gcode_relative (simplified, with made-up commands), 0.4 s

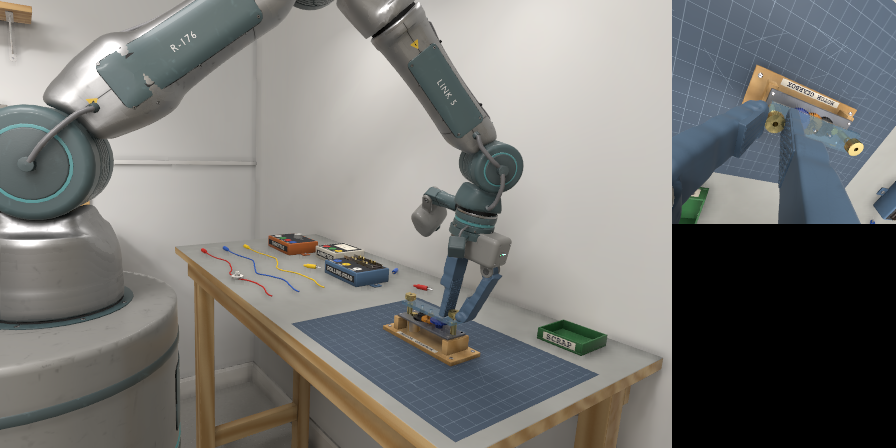R 593 -123 76, -4 18 -98, -18 97 18, 17. Base. Camera 35 -644 344, 52 84 -17, 85 -52 4

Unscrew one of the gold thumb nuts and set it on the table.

G91 G1 X-6.0 Y-4.8 Z0.4 A0.1 B-0.2 C51.0 S0.0
